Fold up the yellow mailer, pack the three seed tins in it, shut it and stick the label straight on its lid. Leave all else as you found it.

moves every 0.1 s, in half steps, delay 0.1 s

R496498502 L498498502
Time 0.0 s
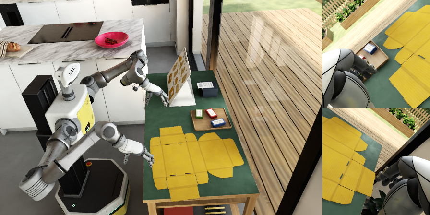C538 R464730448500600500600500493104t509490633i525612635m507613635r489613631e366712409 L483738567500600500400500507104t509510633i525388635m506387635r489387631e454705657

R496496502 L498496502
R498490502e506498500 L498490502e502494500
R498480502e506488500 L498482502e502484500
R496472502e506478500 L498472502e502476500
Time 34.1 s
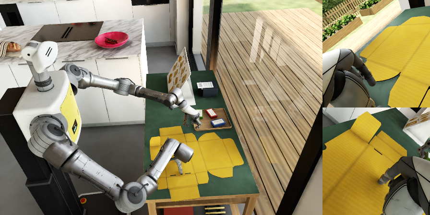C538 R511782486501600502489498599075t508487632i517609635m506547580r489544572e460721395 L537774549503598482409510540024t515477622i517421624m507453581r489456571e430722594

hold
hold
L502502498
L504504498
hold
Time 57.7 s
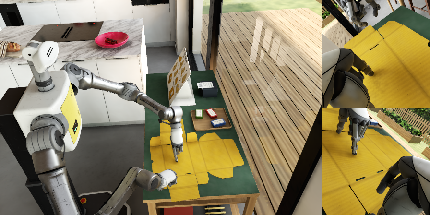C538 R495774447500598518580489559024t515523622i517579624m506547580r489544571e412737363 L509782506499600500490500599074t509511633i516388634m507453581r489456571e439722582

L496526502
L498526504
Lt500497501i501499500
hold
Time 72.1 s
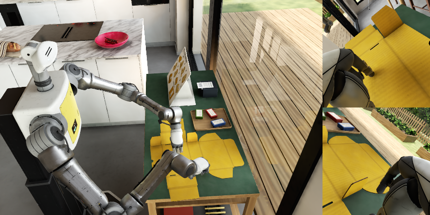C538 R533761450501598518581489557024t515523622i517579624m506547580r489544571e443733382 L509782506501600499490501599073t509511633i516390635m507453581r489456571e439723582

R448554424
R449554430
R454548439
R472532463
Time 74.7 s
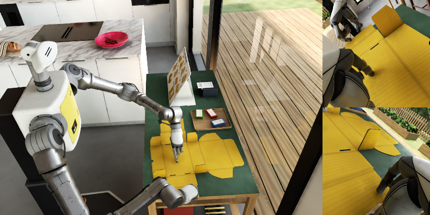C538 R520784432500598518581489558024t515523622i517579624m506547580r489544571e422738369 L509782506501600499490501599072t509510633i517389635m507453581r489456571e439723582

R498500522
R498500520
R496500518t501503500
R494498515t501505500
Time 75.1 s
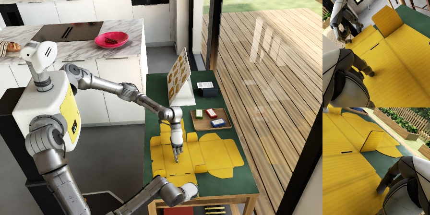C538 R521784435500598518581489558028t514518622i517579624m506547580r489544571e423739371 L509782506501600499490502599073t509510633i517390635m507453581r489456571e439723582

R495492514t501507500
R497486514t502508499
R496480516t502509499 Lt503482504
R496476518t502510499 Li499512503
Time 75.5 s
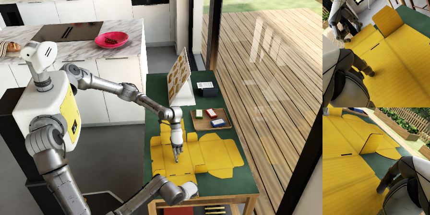C538 R520782435500598518580489559029t514517623i517579624m506547580r489544571e423738371 L509782506501600498490502599073t509511633i517390635m507453581r489456571e438723582

R496474522t502511499
R495470526t502512498 Li499512502
R495470532t502513498 Li499511502
R496472536t502513498
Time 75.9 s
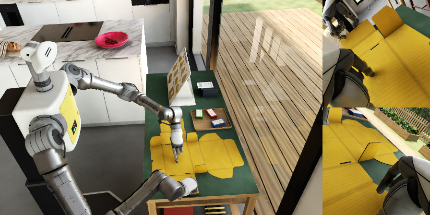C538 R520775437500598517580489559028t514519622i517579624m506547580r489544571e425737370 L509782506501600499490502600073t509511633i516391635m507453581r489456571e439723582

R496478538t502513499
R497484530502502498500t502513499
R501494490509502493500t502513499
R503506454513502487500t502511499 Lt503481504
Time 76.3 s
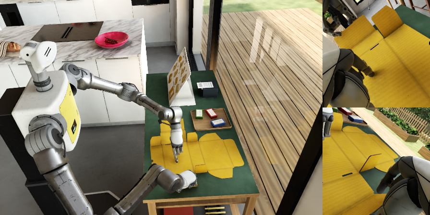C538 R519769442501598518580488558021t516525621i517579624m506547580r489544571e426737372 L509782506501600499490501600073t509510633i516390635m507453581r489456571e439723582

R503528450513502487500
R503546468511502489500t500501500
R502556480509500491500t500498501
R501554486509500493500t499492501
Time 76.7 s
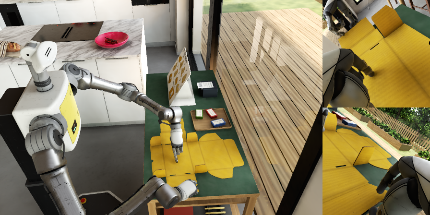C538 R520776434509596527579476556014t517532621i517579624m506547580r489544571e419738367 L509782506501600499490501600072t509510633i516390635m507453581r489456571e439723582

R500534498t499491501
R499512514
R497500528500500498500
R496490534502500496500
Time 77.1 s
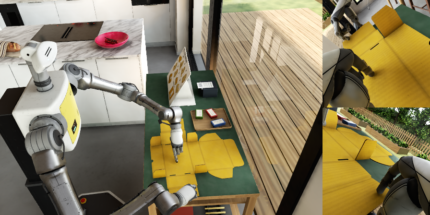C538 R520782434512595530579473555023t515523622i517579624m506547580r489544571e416740368 L509782506501600499490501600072t509510633i516390635m507453581r489456571e439723582

R496464534504500496500
R499444532502500496500 Lt502482504
R499442532500500500500 L496528502
R498448534498500504500
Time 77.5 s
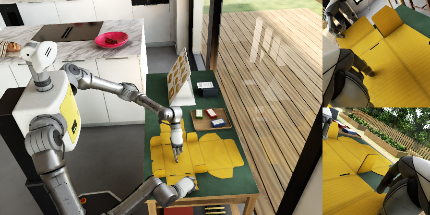C538 R519774441514594532578470555025t515522622i517579624m506547580r489544571e416742371 L509782506501600499490501600072t509510633i516390635m507453581r489456571e439723582

R498452534496500504500
R498452540493500505500
R496444558491500511500
R496444578486500515500
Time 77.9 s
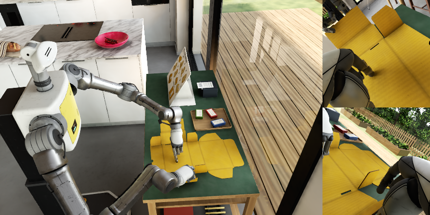C538 R519765448512595529579473556025t515522622i517579624m506547580r489544571e421741374 L509782506501600499490501600072t509510633i516390635m507453581r489456571e439723582

R496454592484500514500t500502500 Lt502483504
R494466596484500514500
R492482594
R493494584 Lt502484503
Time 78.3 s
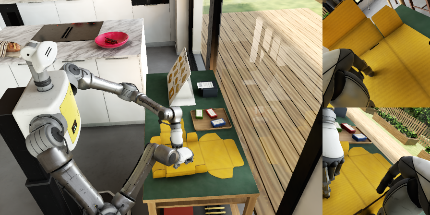C538 R517754468501598518581489558024t515523622i517579624m506547580r489544571e436740385 L509782506501600499490501600072t509510633i516390635m507453581r489456571e439723582

R495504568
R493500552t500503500i500497500
R487464533500500500500t500502500 Lt502484503
R475430511t501511498i502488496m500500498r500500498
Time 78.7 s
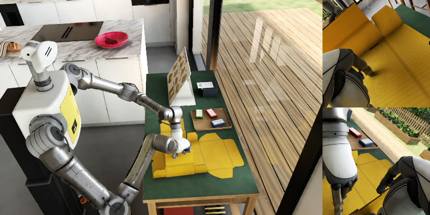C538 R515754481500598518581489558022t515524622i517578624m506547580r489544571e440741397 L509782506501600499490501600073t509510633i516390635m507453581r489456571e439723582

R451436487500494500500t502522494i504479491m500500496r500500497
R433466469498488500500t502526492i504476489r500500497e480502464 Lt502484504
R438496463494478499500t499493502i498508504m500500502r500500502e473502455
R451516471492468499500m500500502e479494450
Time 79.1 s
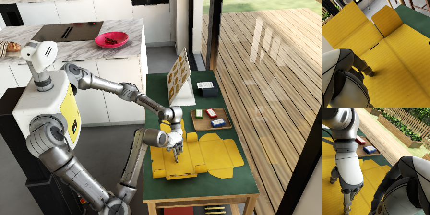C538 R504743478501599517577489563000t519544617i520557616m507547576r489544568e440740394 L509782506501600499490501600073t509510633i516390635m507453581r489456571e439723582

R464526476492464499500m500500502
R470530479494464499500m500500502
R474530481494464499500
R474530483492464497500
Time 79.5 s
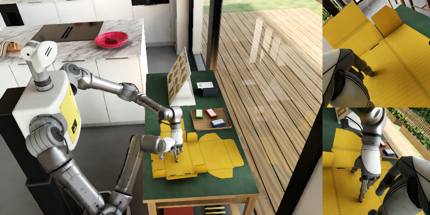C538 R496748473499599511559492581015t516528622i517573624m507547580r489544571e437738384 L509782506501600499490501600072t509510633i516390635m507453581r489456571e439723582

R474530483492464497500
R472530481494466499500
R474528481494466499500
R474528483492464499500
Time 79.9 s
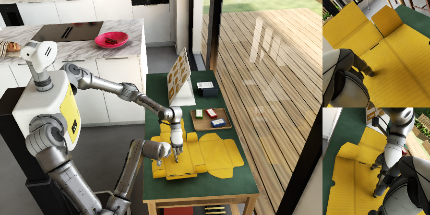C538 R490754469499600505536495593016t516528622i517574624m507547580r489544571e436734376 L509782506501600499490501600072t509510633i516390635m507453581r489456571e439723582

R474528483492464497500
R475526485494470497500
R485516492496482500500
hold
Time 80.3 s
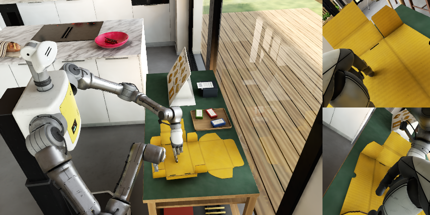C538 R484759466501600500513500599016t516528622i517574624m507547580r489544571e436730371 L509782506501600499490501600072t509510633i516390635m507453581r489456571e439723582

hold
R502500500 Lt502485503
hold
hold
R502500498
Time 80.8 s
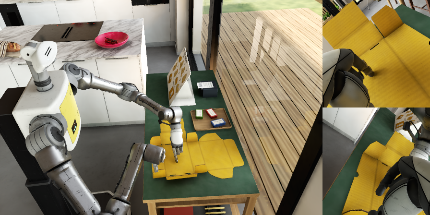C538 R484760466501600500511500599016t516528622i517574624m507547580r489544571e436730371 L509782506501600499490501600073t509510633i516390635m507453581r489456571e439723582

hold
hold
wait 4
Lt502484504
hold
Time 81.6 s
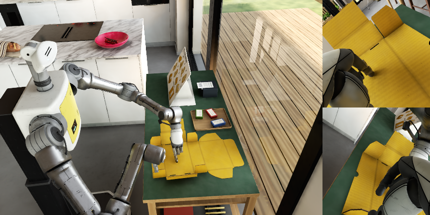C538 R484760465501600500512500599016t516528622i517574624m507547580r489544571e436730371 L509782506501600499490501600073t509510633i516390635m507453581r489456571e439723582

Li500512503
hold
R500520500
R500550500
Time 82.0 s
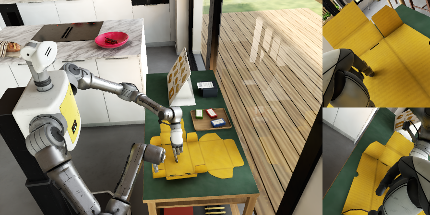C538 R484760465501600500512500599016t516528622i517574624m507547580r489544571e436730371 L509782506501600499490501600072t509509633i516390635m507453581r489456571e439723582

R500560500 Lt502486503i500512502
R500550500
R502530500 Li500511502
Li500512502
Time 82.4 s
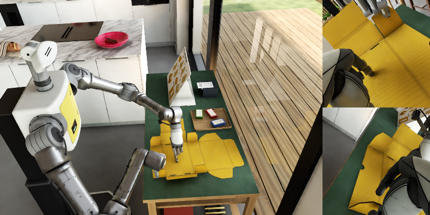C538 R484771465500600500512500599016t516528622i517574624m507547580r489544571e433733372 L509782506501600499490501600072t509510633i517390635m507453581r489456571e439723582

R500502500 Li500512503
Ri500499500
Rt501504500i501496500
Rt501505500i501495500
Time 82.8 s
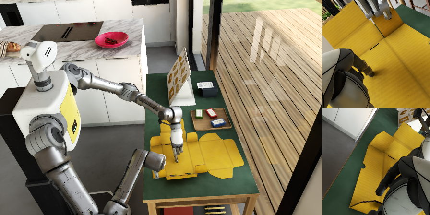C538 R484771465501600500512500599015t516528622i517573624m507547580r489544571e432733372 L509782506501600499490501599072t509510633i517390635m507453581r489456571e439723582

Ri501495500
Rt501505500i500495500 Li499512502
Rt501504500i500495500
Rt500504500i500495500
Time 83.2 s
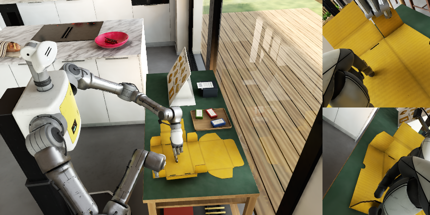C538 R484771465501600500512500599007t517533622i519568624m507547580r489544571e432733372 L509782506501600499490501600072t509510633i517390635m507453581r489456571e439723582

Rt501504500i501495500
Rt501504500i501495500
Rt501504500i501494500
Rt501504500i500494499
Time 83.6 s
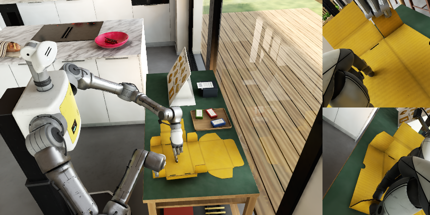C538 R484771465501600500512500599000t518539622i519561624m507547580r489544571e432733372 L509782506501600499490501600073t509510633i516390635m507453581r489456571e439723582

Rt501504500
Rt500501500
Rt501511495i503488493m500500498r500500498 Lt502486504i500512503
Rt502521490i505479486m500500496r500500497
Rt503526486i504476482r500500497 Lt502487503
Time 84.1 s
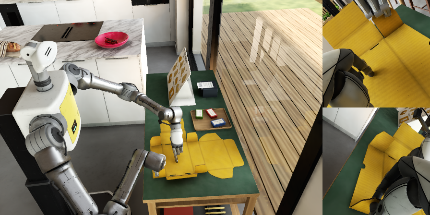C538 R484771465501600500512500599000t518542622i521557624m507547580r489544571e432733372 L509782506501600499490501600072t509510633i516390635m507453581r489456571e439723582

Rt503524487m500500497r500500497 Lt502488503
Rt503525487i505476482m500500497r500500497
R502500500500500500500t503526487m500500497r500500497
R504498498500500502500t503526487m500500497r500501497e501504506
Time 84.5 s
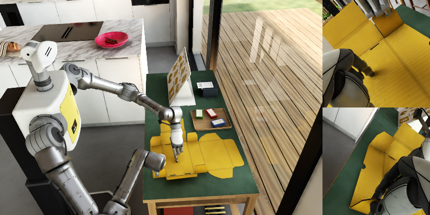C538 R484772466500600500511500599000t518543622i520556623m507547575r489544566e432734372 L509782506501600499490501600072t509510633i516390635m507453581r489456571e439723582

R510496499t503526487m500500497r500501497e509500507
R522492502499502506500t503526486m500500497r500501497e523492510 Lt502489503
R534486502499502510500t503526486m500500497r500501497e535486514
R546488503497502512500t503526486m500501497
